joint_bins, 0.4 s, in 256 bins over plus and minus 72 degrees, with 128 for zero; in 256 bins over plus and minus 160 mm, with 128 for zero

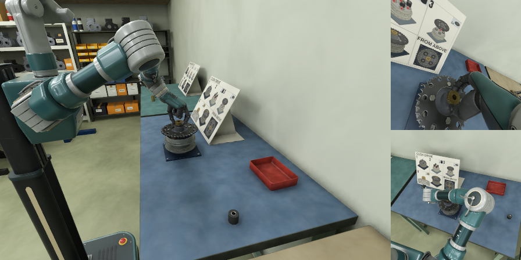R joints 120 19 -115 115 -103 84 -58, 493 -3 149, 0 0 -100, 88 -47 0, 28, tips 12 26 124, 24 69 125, 6 68 124, -10 42 56, -22 42 51. Torso joints 671. Base. Camera 310 -816 480, 28 87 -41, 95 -32 -3

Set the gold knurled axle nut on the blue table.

127 153 125 136 118 80 50 35 128 128 128 128 128 128 128 128 128 127 129 127 128 128 128 128 128 128 128
